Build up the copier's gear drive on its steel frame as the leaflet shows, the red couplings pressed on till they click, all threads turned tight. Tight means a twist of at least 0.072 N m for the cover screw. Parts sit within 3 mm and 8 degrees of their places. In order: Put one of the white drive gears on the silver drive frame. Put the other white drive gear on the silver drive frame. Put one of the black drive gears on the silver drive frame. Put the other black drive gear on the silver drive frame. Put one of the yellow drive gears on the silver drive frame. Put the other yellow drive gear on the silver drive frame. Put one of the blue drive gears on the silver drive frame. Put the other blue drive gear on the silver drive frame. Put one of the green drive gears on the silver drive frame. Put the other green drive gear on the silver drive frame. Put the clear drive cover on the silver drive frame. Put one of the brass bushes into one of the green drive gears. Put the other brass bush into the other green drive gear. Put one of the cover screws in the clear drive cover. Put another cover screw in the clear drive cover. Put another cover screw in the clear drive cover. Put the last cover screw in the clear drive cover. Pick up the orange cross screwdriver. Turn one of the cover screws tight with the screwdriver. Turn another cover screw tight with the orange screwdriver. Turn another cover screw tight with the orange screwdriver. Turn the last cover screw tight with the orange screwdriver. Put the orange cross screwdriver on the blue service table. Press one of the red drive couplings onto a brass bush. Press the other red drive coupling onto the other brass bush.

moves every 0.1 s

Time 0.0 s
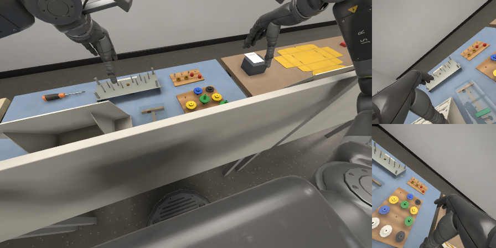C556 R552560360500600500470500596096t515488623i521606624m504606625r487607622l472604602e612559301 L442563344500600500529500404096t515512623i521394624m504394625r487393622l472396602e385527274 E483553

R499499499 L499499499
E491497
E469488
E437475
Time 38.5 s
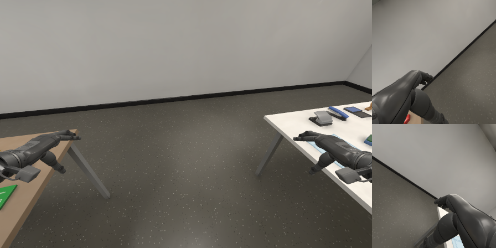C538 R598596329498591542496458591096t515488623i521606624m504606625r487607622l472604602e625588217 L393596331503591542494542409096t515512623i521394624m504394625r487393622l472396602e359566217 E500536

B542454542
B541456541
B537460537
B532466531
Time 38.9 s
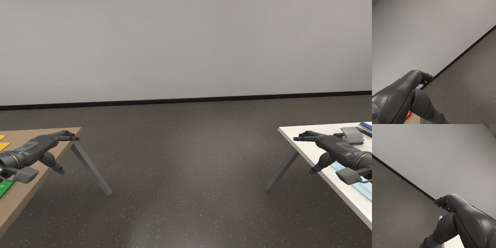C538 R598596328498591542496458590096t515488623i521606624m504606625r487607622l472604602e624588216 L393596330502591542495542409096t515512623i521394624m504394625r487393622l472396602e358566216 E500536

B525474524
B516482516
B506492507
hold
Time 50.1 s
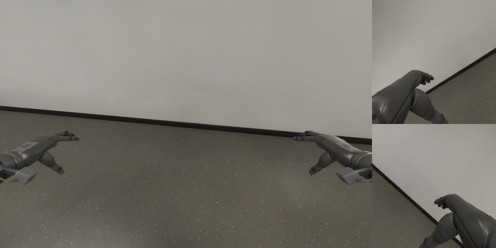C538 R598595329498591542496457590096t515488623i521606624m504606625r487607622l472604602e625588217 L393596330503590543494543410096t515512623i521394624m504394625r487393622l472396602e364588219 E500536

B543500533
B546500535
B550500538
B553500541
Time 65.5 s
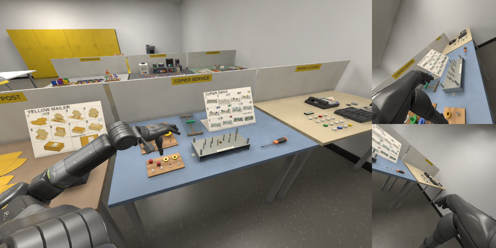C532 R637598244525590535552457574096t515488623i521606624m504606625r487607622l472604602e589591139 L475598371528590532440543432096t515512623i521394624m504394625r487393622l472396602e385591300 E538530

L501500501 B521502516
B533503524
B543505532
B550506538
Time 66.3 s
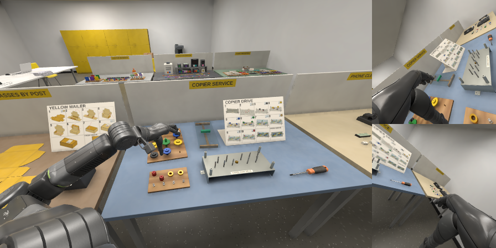C532 R637598244525590535552457574096t515488623i521606624m504606625r487607622l472604602e589590140 L475598371528590532440543432096t515512623i521394624m504394625r487393622l472396602e384591301 E538530

B565509549
B562508547
B556507543
B551506539
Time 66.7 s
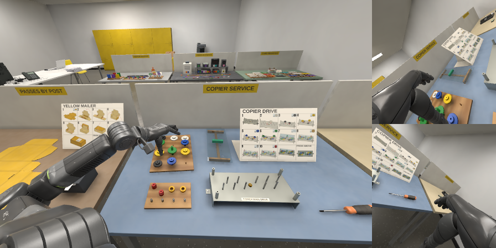C532 R636598243524591534552458574096t515488623i521606624m504606625r487607622l472604602e588590138 L475598370528591532440542432096t515512623i521394624m504394625r487393622l472396602e384591299 E538530

B543504533
B533503525
B523502517
B513501509
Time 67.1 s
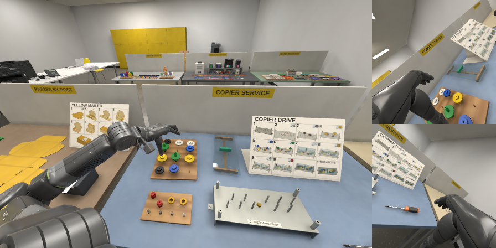C532 R636598243524591534552458574096t515488623i521606624m504606625r487607622l472604602e588590138 L475598370528591532440542432096t515512623i521394624m504394625r487393622l472396602e383591298 E538530

hold
hold
hold
hold
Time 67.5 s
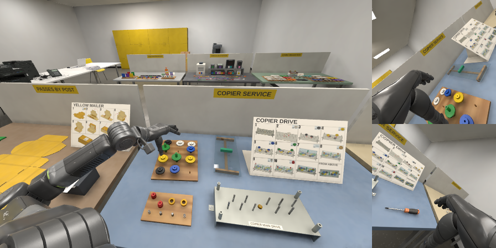C532 R637597244525590535552457574096t515488623i521606624m504606625r487607622l472604602e589591139 L475598370528590532440543432096t515512623i521394624m504394625r487393622l472396602e385591300 E538530

hold
hold
hold
hold
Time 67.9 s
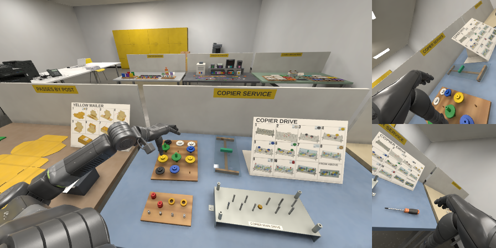C532 R637598244525591535552458574096t515488623i521606624m504606625r487607622l472604602e589590139 L475598370528590532440543432096t515512623i521394624m504394625r487393622l472396602e384591300 E538530

hold
hold
hold
Li499500500m500507500r500502500
Li497500500m500533494r500520501l501508504
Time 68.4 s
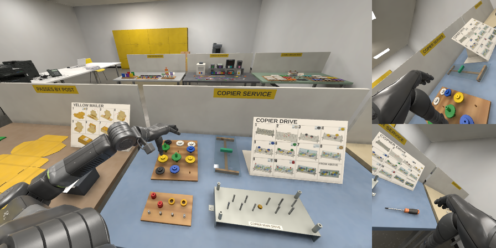C532 R637598244525591535552458574096t515488623i521606624m504606625r487607622l472604602e589590139 L475598370528590532440543432096t515512623i521394624m504396625r487394622l472396602e384591300 E538530

Li495500500m501555473r501551487l503537506
Lm502549457r502561457l507561486
Li497500500m502525462r502540448l506551460
Lm501507480r502513465l504524457
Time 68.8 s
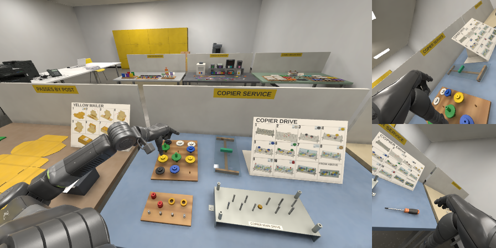C532 R637598244525591535552458574096t515488623i521606624m504606625r487607622l472604602e589590139 L475598370528590532440543432072t515512623i516396624m506455584r489459582l478458588e384591300 E538530

Lm500502493r501501488l500503472
Lm500501495l500500492
Lr500499496l500500496
Le506513500
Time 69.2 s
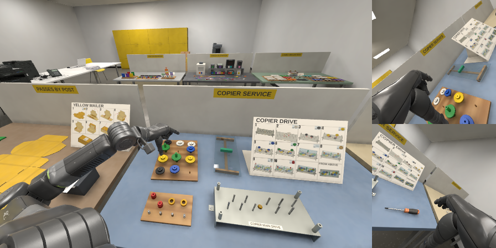C532 R637598244525591535552458574096t515488623i521606624m504606625r487607622l472604602e589590139 L475598370528590532440543432072t515512623i515395624m506457575r490460569l479462562e384591300 E538530

Lr500500498e513526500
Lr500500499e519533500
Le521533500
Le524533500
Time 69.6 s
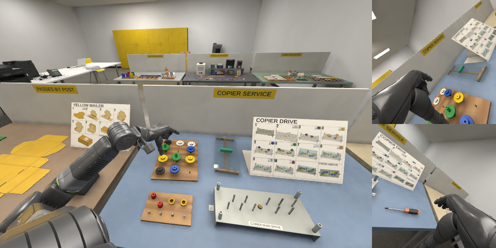C532 R637598244525591535552457574096t515488623i521606624m504606625r487607622l472604602e589590139 L475598371528590532440543432071t515512623i515395624m506457575r490460566l479461560e391602300 E538530

Le527534501
Le530532502
Le533531502
Le527523502
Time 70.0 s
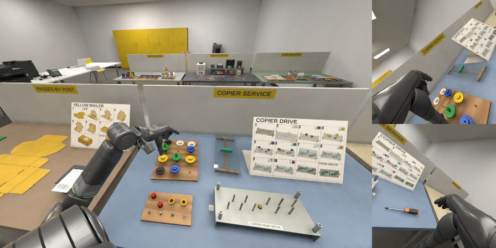C532 R637598244525591535552458574096t515488623i521606624m504606625r487607622l472604602e589590139 L475598371528590532440543432071t515512623i515395624m506457575r490460566l479461560e403616300 E538530

L501500501
hold
hold
L503505507499500501500t500497501i500508502
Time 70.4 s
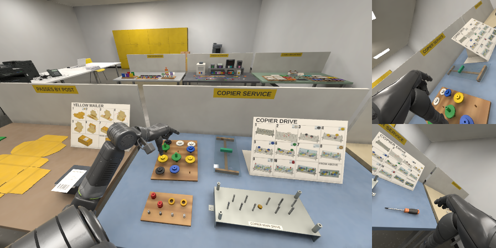C532 R636598243525591535552458574096t515488623i521606624m504606625r487607622l472604602e589591139 L475598371528590532440543432071t515512623i515395624m506457575r490460566l479461560e407618301 E538530

L507511516497500502500t500491501i500513501
L513519528495499504500t500489501i500515497
L517524538494499505500t500489500i500511492
L519528543493499505500t500491497i500511485e516491529
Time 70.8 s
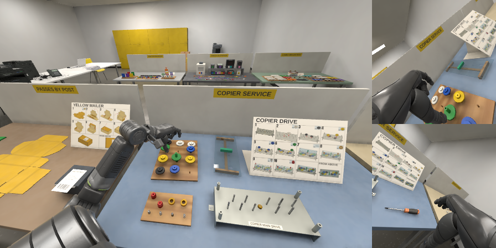C532 R637598244525591535552458574096t515488623i521606624m504606625r487607622l472604602e589590139 L479605380523594527439535429050t515500624i515413621m506457575r490460566l479461560e409615308 E538530

L519530544493499506500t500489490i501511486e522492529
L519529543494498506500t500487483i501511491
L519528542494498506500t500490486i501508497
L519529542493499505500t501490492i501504500
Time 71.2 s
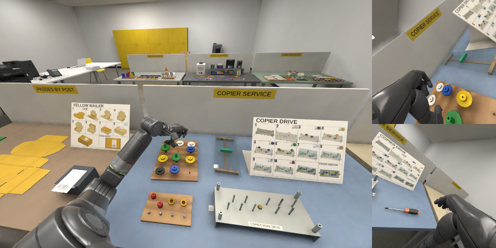C532 R636598243525591535552458574096t515488623i521606624m504606625r487607622l472604602e589591139 L487617397515597517438523425028t516485609i517427608m506457575r490460566l479461560e419612320 E538530

L519529543493499505500t500498499i501503499m500500499
L520530543494499505500t501489497i502512496m500500497r500500498l501499498
L520529542494499505500t501497499i500501500m500499500r499500500l500499500
L520529542494498505500i499498501m500500501r500500501
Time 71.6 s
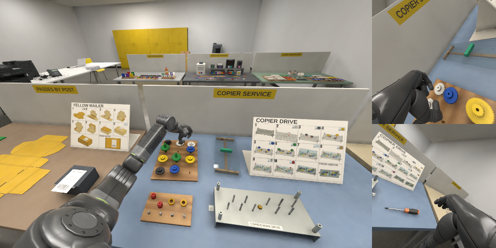C532 R636598243525591535552458574096t515488623i521606624m504606625r487607622l472604602e589591139 L494630414507599507437510423015t517476606i518435606m506457573r490460565l479461559e435607331 E538530

L519527541494498505500t500501501i499494502r500500501l500500501
L515524532496499505500
L511520522498500503500
L506515511499500502500
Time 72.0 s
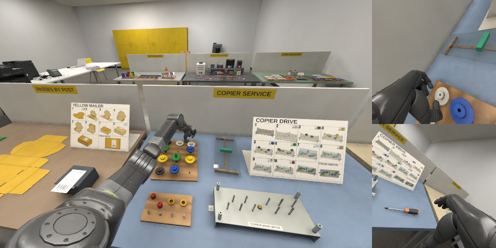C532 R636598243525591534552458574096t515488623i521606624m504606625r487607622l472604602e588591138 L499640427500600500438500421018t517477607i517429608m506457574r490460566l479461560e452598338 E538530

L503509504
L500504501
hold
hold
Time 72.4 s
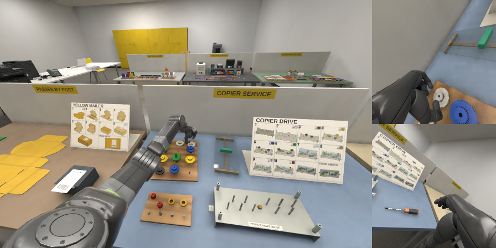C532 R636598243525591535552458574096t515488623i521606624m504606625r487607622l472604602e589591138 L500643428499600500438499421018t517477607i517429608m506457574r490460566l479461560e455596339 E538530

hold
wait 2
L499499499
hold
L499499499
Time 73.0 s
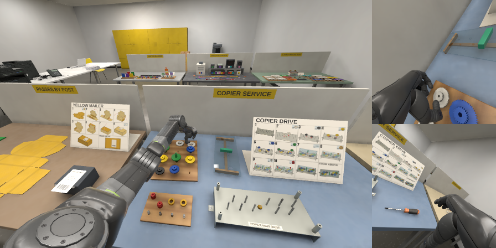C532 R636598243525591535552458574096t515488623i521606624m504606625r487607622l472604602e588591138 L500643428500600500438500421018t517477607i517429608m506457574r490460566l479461560e455597339 E538530

hold
hold
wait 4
L500504500
L501509500
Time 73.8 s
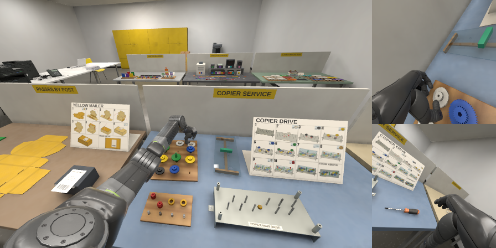C532 R636598243525591535552458574096t515488623i521606624m504606625r487607622l472604602e589591138 L500644428500600500438500421018t517477607i517429608m506457574r490460566l479461560e455597339 E538530

L501513500500499499500
L500512500
L499510500500500500500
L500507500
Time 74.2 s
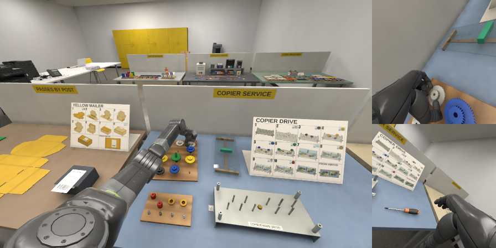C532 R636598243525591535552458574096t515488623i521606624m504606625r487607622l472604602e589591138 L500649428500600500439500421018t517477607i517429608m506457574r490460566l479461560e456598338 E538530

L500503500
hold
L499500500
Lt501495499i501505500
